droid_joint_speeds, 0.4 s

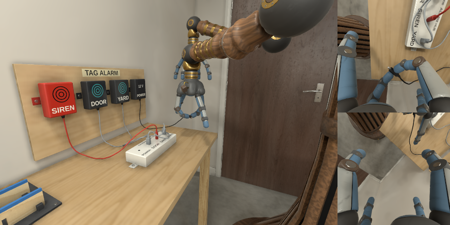R joints -62 23 43 97 -15 -112 -2, 584 43 292, 1 3 -100, 95 30 2, 195, tips 0 -110 179, 109 0 179, 0 109 179, -109 0 179. L joints -59 -23 38 110 13 -90 -83, 418 233 108, 2 1 -100, 28 96 2, 8, tips 0 13 163, 126 0 172, 0 -15 162, -126 0 172. Torso joints 731. Base. Camera -78 767 302, 75 -62 -23, -64 -77 -1

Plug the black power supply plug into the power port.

[0.00, 0.00, 0.00, 0.00, 0.00, 0.00, 0.00, 0.00, 0.000, 0.000, 0.000, 0.000, 0.000, 0.000, 0.000, 0.000, 0.000, 0.000, 0.000, 0.000, 0.36, 0.06, -0.07, -0.02, -0.09, 0.00, 0.90, 1.00, 0.000, 0.000, 0.000, 0.000, 0.000, 0.000, 0.000, 0.000, 0.000, 0.000, 0.000, 0.000, 0.002, 0.000, 0.000, 0.000]
